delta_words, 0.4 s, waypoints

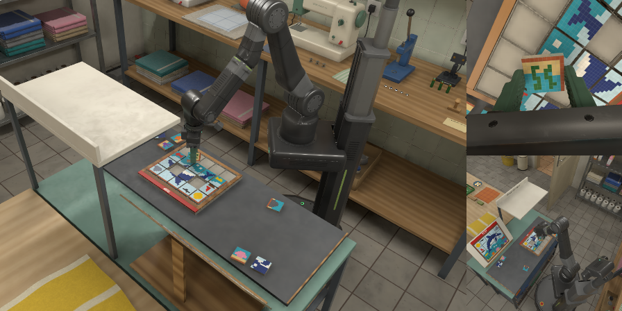R -82 1000 1216, -1 100 0, -2 0 -100, 47. Base. Camera 1081, 4 63 77, 100 -6 0

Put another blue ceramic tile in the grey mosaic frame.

R right 84 down 5 near 31 ccw 34 close 10 B500500500
